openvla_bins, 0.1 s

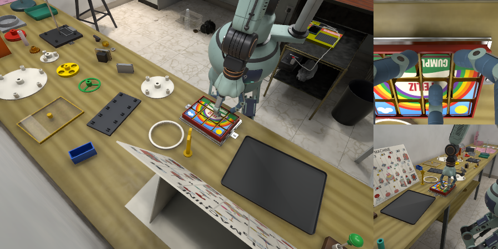R 132 -58 781, -4 63 77, 35 73 -58, 45, tips 0 -30 147, 27 15 147, -27 15 146. Base. Camera 609, 4 -63 -78

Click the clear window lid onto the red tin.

128 124 124 128 128 128 81 128 128 128 128 128 128 128 128 128 128 128 128
